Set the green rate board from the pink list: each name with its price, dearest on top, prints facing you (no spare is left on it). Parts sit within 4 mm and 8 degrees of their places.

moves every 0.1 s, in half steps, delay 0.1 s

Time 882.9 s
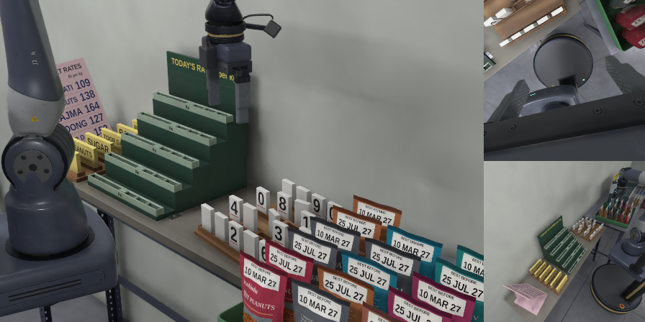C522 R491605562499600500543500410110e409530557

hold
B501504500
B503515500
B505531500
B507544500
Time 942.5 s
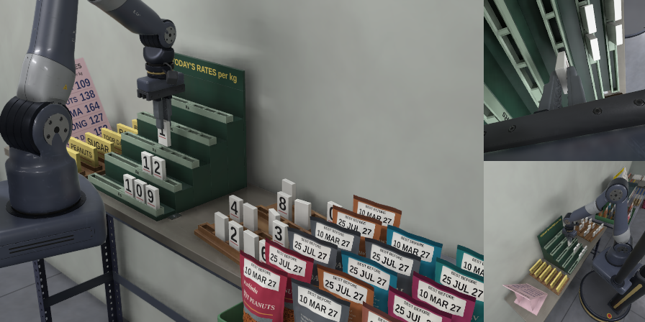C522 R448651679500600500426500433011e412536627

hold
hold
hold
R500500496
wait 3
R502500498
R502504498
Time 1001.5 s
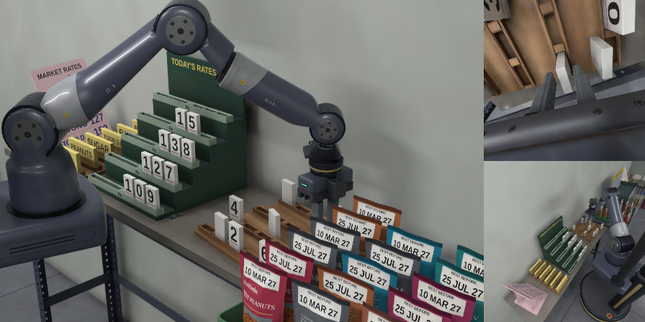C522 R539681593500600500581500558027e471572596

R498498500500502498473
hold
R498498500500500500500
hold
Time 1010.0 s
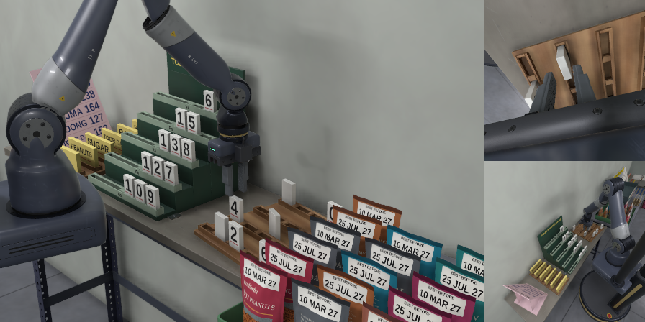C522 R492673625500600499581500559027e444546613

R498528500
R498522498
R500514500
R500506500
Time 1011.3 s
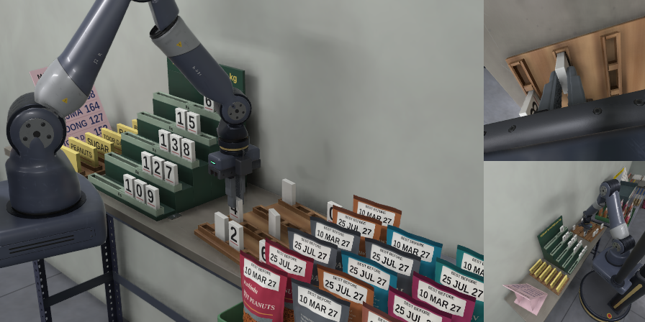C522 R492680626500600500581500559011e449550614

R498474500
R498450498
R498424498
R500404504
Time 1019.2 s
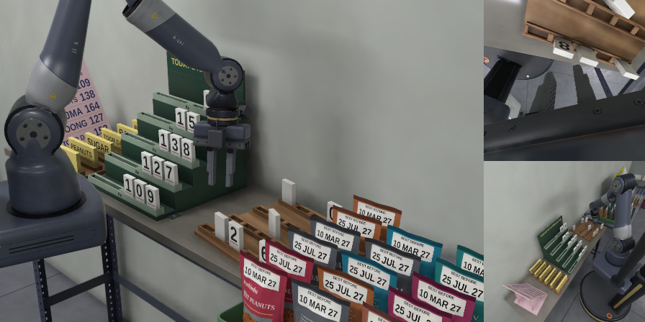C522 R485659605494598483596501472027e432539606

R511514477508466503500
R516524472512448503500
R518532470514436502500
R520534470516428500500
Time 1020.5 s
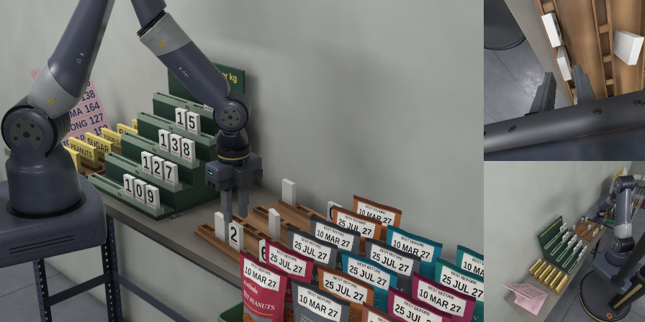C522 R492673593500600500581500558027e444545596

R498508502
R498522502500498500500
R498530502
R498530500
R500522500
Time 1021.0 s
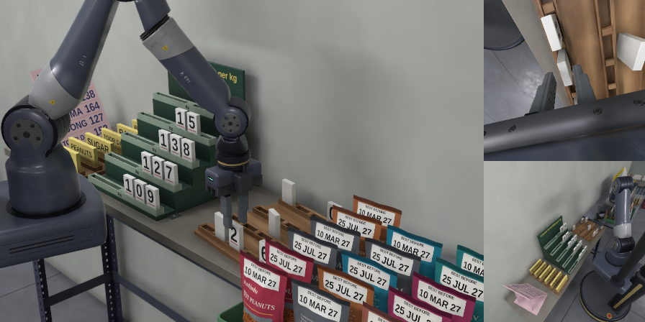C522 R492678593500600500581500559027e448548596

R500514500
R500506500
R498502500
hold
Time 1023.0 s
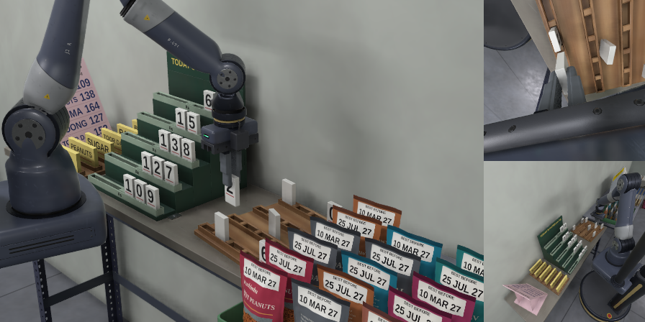C522 R490653604500600499581500559011e428537601

R478468596502494500500
R478474598502492500500
R478478598500492500500
R478480598500490502500
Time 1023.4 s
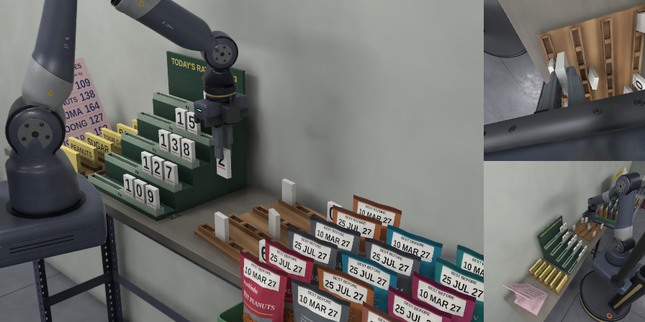C522 R485648625500600499578501563011e422535608

R476480600502490502500
R478478598502492500500
R478478598502494500500
R478478600
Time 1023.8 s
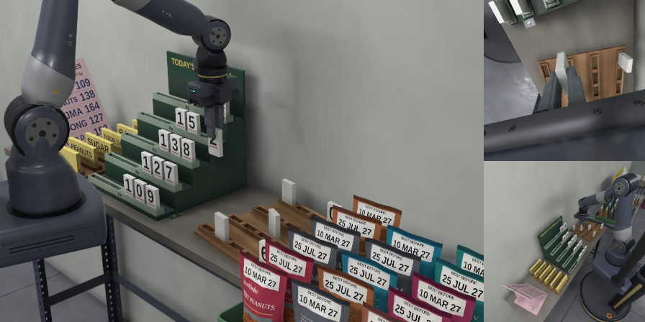C522 R480644643500600499574501567011e420535612

R476480596
R479488592
R482496582
R486502561
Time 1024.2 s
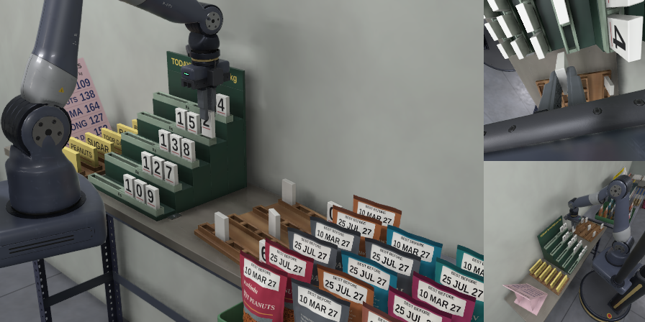C522 R476640664500600499574501568011e420536619

R492502535
R496500514
R498500502
hold
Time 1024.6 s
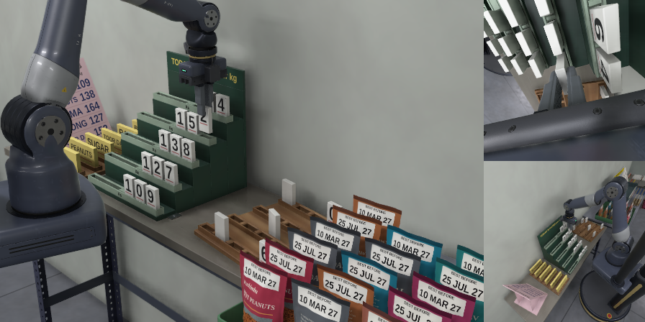C522 R474641671500600499574501568011e421537624

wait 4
R500498496
hold
hold
hold
R498502498
R498506498
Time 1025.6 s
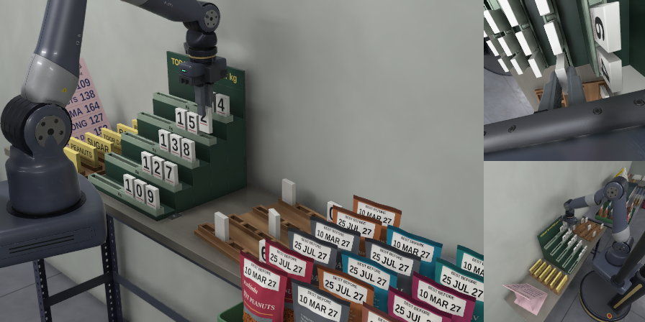C522 R474641671500600499574501568011e421537624

R500510500
R500510500
R500510498
R500508498
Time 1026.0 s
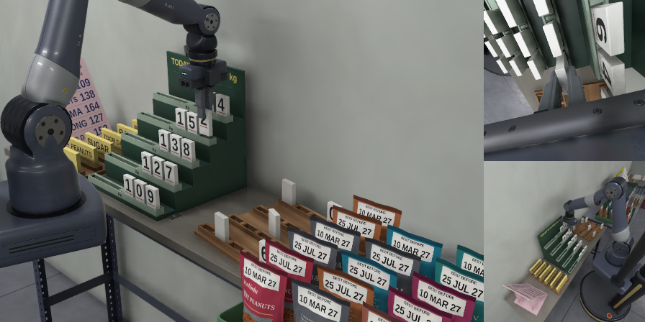C522 R474643671500600499574501568011e422538625

R500510498
R500510498
R500510498500500502500
R498510498
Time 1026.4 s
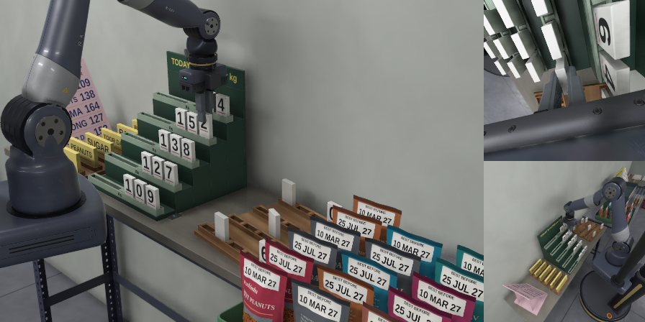C522 R474645671499600499574501568011e423539625

R498510498500500500500
R500510498
R500508498
hold
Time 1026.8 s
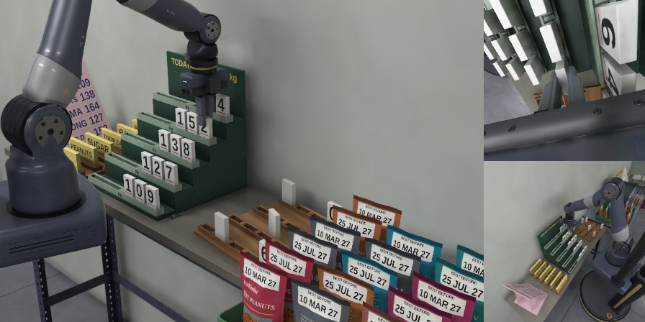C522 R474648671499600499574501568011e424539626

hold
R500498498
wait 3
R498500498500500500516
hold
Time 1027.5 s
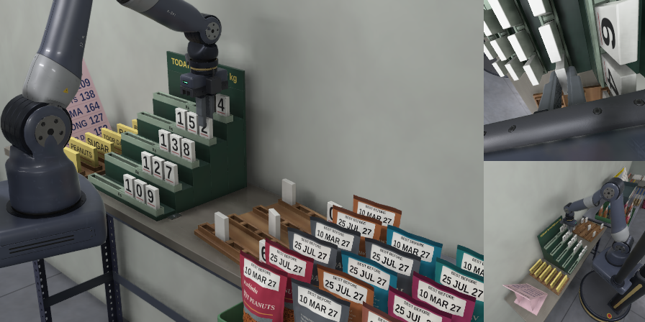C522 R474648671499600499574501568012e424539626

hold
hold
R500496498
R500486498500502500500
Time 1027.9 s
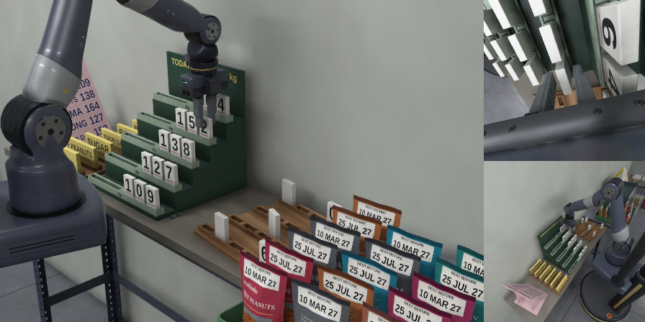C522 R474648671499600499574501568027e424539626

R502476496500510500500
R512466483500528498500
R524464469502546498500
R538474456502566500500
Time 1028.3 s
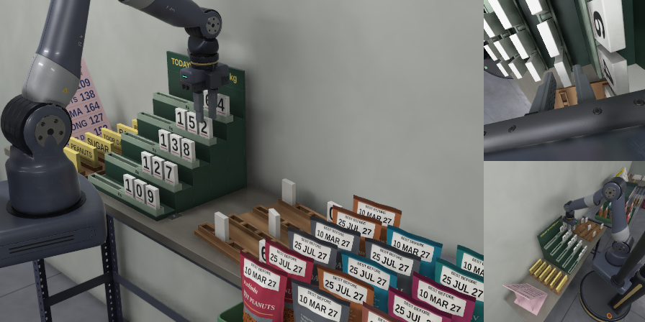C522 R476642669500600499583501556027e422538623

R545486447502582500500
R547498447502586500500
R544504451502588498500
R544510457502590500500
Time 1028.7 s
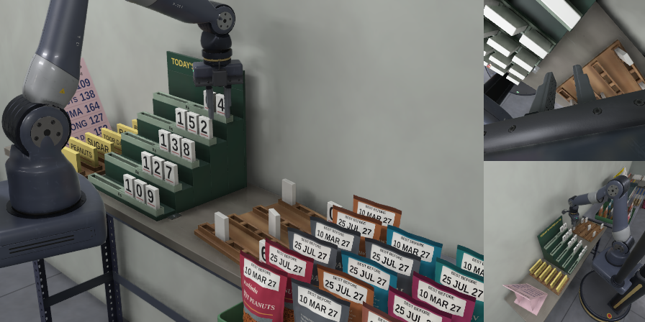C522 R484640660500600501600500508027e424537619

R539514460502590500500
R539518464502588500500
R536520466504590500500
R536520468504588500500
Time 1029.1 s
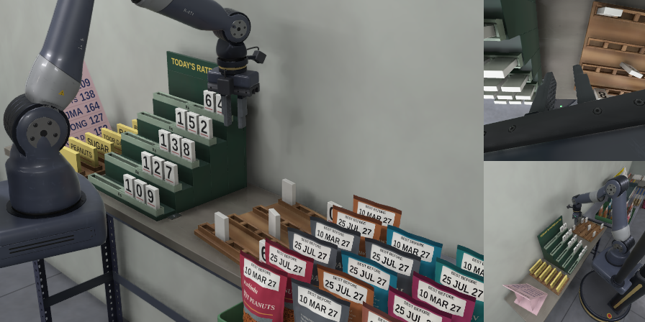C522 R493643651501600502583501444027e429539618

R536522468504590500500
R536524470504590500500
R534524472504590502500
R533524474506588503500
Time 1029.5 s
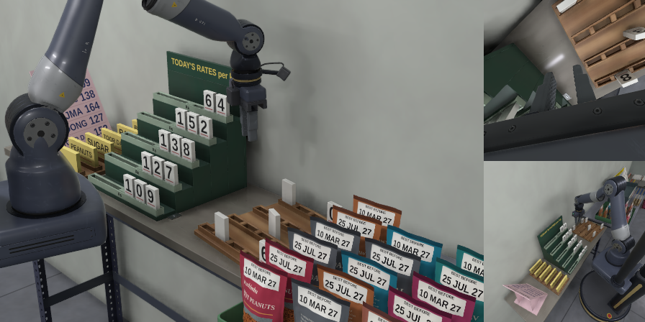C522 R502649644502600504522503402027e437543616

R536526472506590503500
R534526472506588503500
R536528472506590503500
R535528474506588503500
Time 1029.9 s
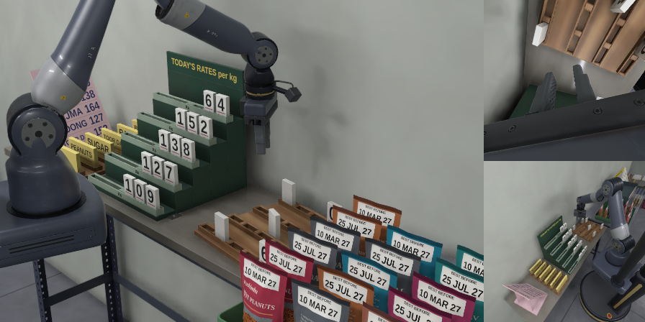C522 R509654639503600505464506407027e442546615

R536530472505588505500
R538530470505590505500
R540530467507590505500
R545528463507590505500
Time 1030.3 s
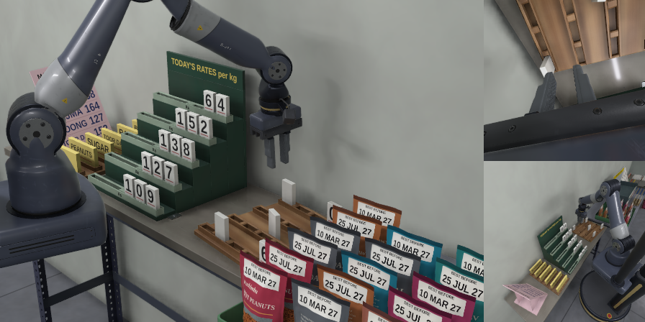C522 R517661634504600507414507450027e450551614

R547528461507586505500
R547528459505580505500
R545524459505572505500
R536518466504554502500
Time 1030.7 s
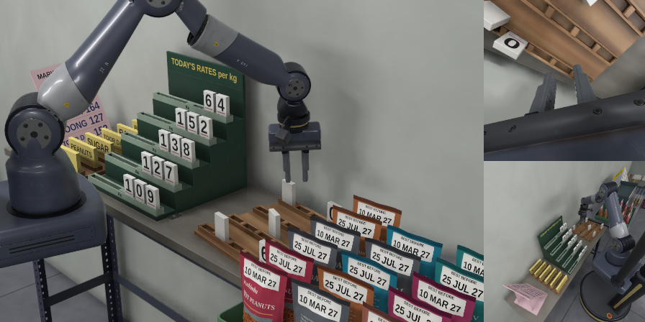C522 R528667626505600509401504512027e458558610

R525510477502532500500
R511504489502514500500
hold
R498498498
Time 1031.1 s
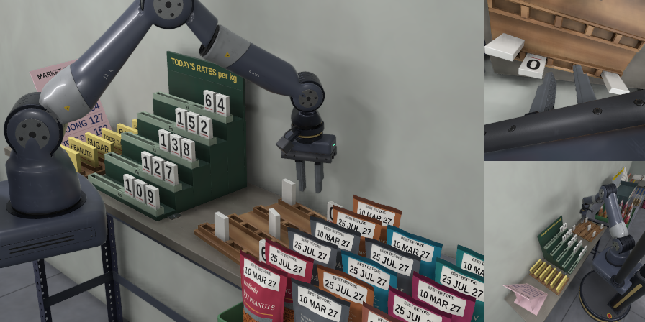C522 R534670621505599509408501539027e463562607

hold
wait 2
R498498502
hold
hold
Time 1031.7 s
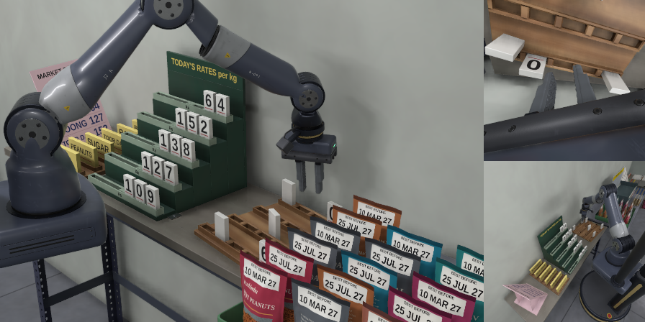C522 R534670621506599510408501539027e463562607

R498498498498498500500
R505496491498490500500
R512496481496480500500
R522498468494460499500
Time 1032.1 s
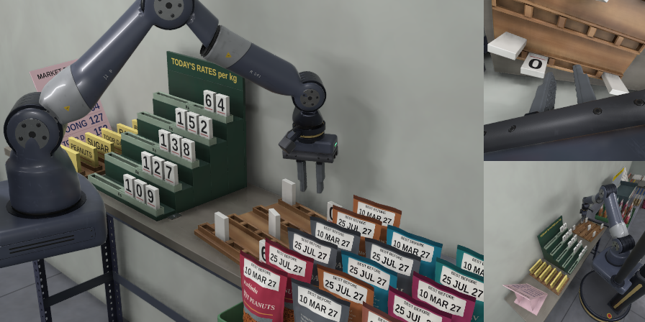C522 R535670619505599509406502534027e463562607

R529502461492440499500
R532506456490426499500
R532508456490422499500
R532506456490422501500
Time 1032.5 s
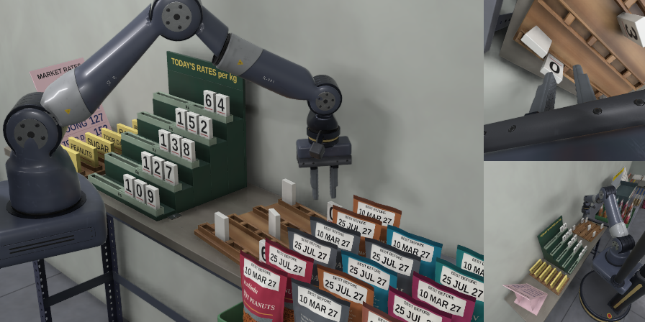C522 R542671610502600504402503481027e468569604

R529504457492432503500
R524504465494450501500
R517506478496470500500
R507502489498484500500
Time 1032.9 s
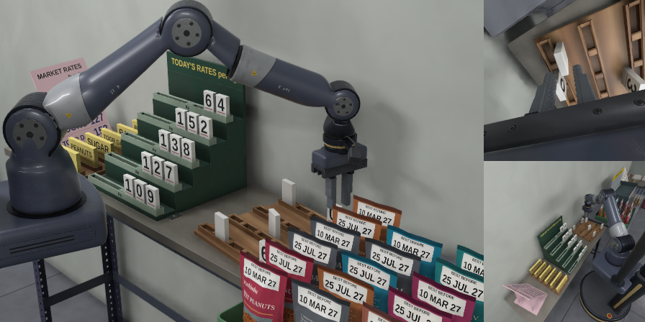C522 R548672603500600500415500447027e472574602

hold
R498498498
hold
R498500500
R500510500
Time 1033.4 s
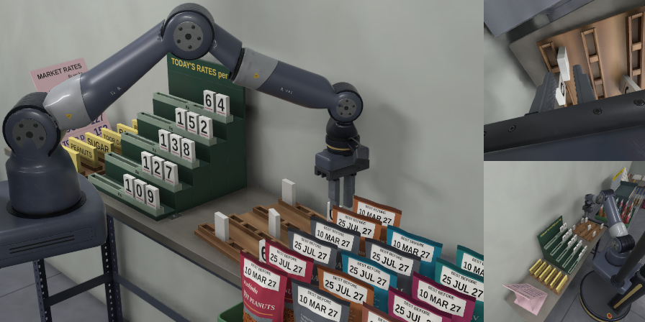C522 R548673602500600500418500443027e473576601

R500524500502502500500
R500530500
R498528500
R498520500
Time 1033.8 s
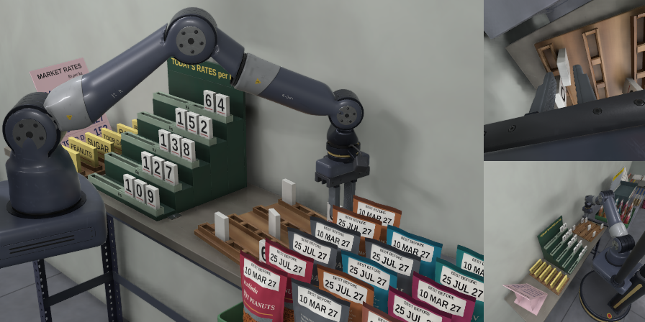C522 R549677602500600500417500444027e474578601

R498514500500500500473
hold
hold
R498498500
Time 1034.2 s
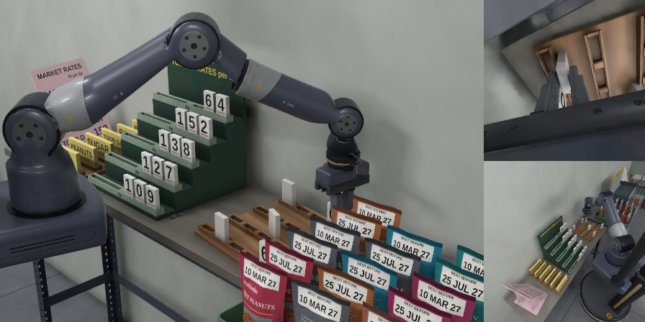C522 R549681602500600500417500444013e475580601

R498496500
R498482500
R498460500
R498432500
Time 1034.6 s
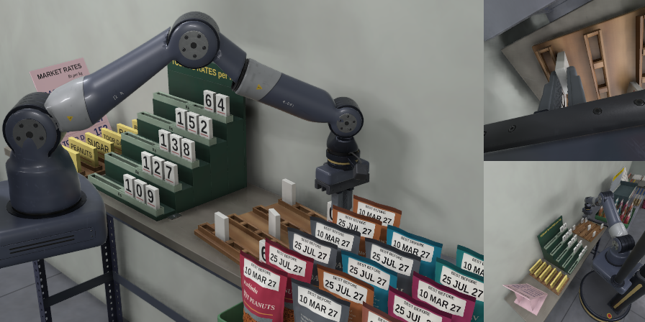C522 R549678602500600500417500444011e474578601

R498410500
R491402505
R482402514500496500500
R468412528500484500500
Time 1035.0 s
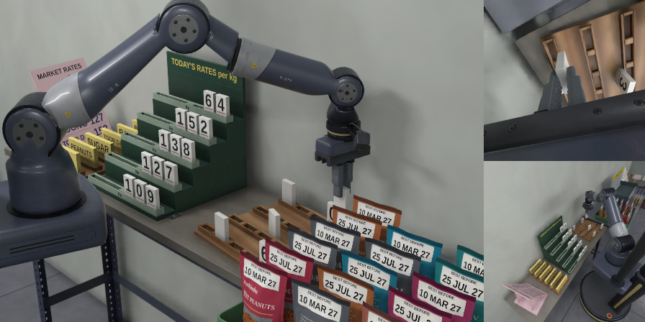C522 R548659603500600500417500444011e468568602

R455424541500468500500
R443438553500454500500
R434444560500444500500
R429452566500438502500
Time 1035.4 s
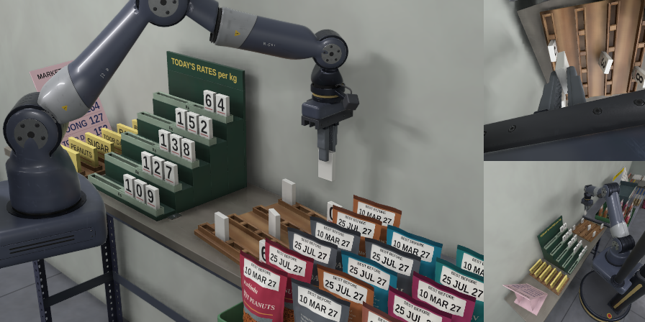C522 R538644613501600500436501423011e456555606

R427460568500432502500
R427466568500424500500
R427470570500420500500
R425474569500418500500
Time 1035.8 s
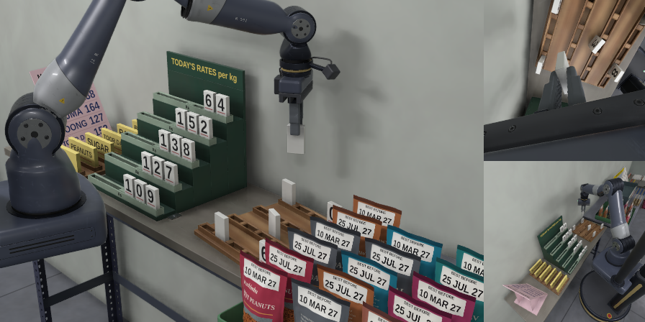C522 R522636627500600500484500401011e443545611

R425478571500414500500
R427480572500412500500
R427482572500412500500
R427484572500410502500
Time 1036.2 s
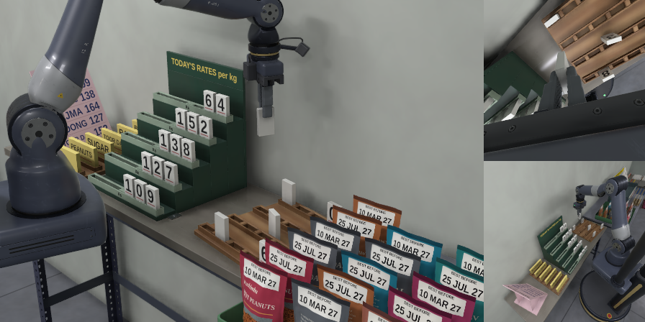C522 R506631643500600500547500412011e431540615

R427486572500410502500
R429490572500412500500
R426492574500412500500
R426492576500412500500
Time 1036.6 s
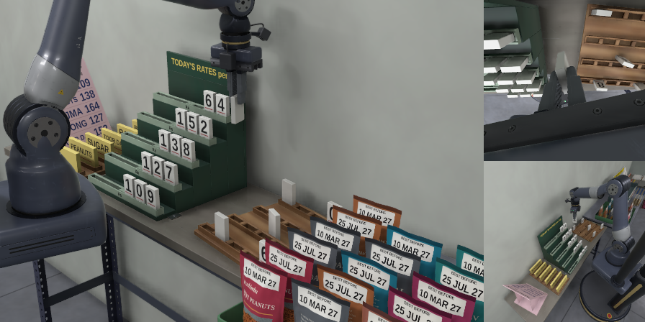C522 R492629657500600499588500453011e425537618

R428492578500416500500
R430494578502422502500
R432498578502426502500
R439500583500432500500
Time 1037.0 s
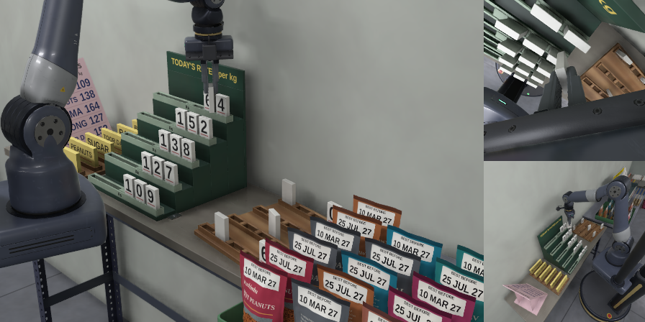C522 R476628674500600499599500515011e418536622

R447502584500440500500
R470502577502452500500
R494504562502464500500
R515506542502476500500
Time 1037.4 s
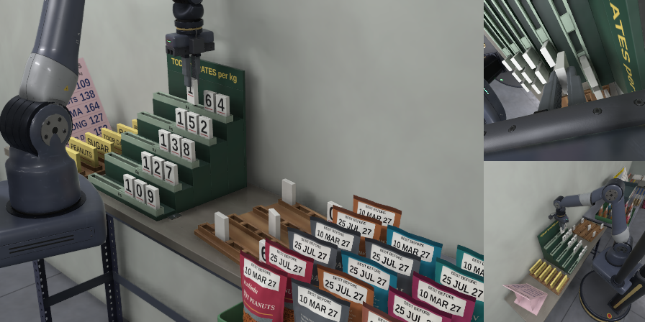C522 R466628693500600499581500559011e418540632

R523508523500484500500
R517504506500492500500
R506502501
hold
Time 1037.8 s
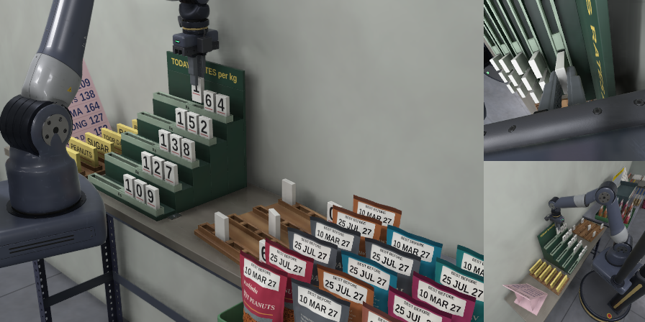C522 R469630698500600499574501567011e421542635

hold
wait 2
R500498496
R501498494
hold
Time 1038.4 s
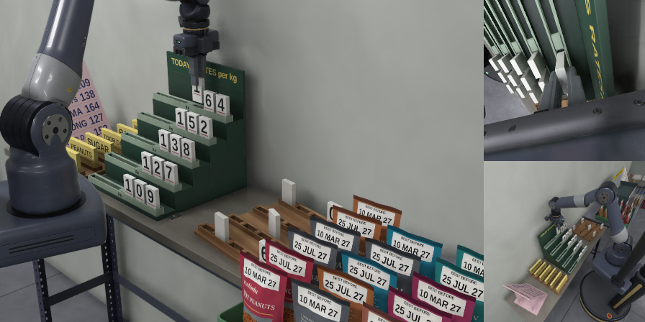C522 R469630698500600499574501567011e421542635

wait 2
R500500498
R498506498
R498510498
R498510498
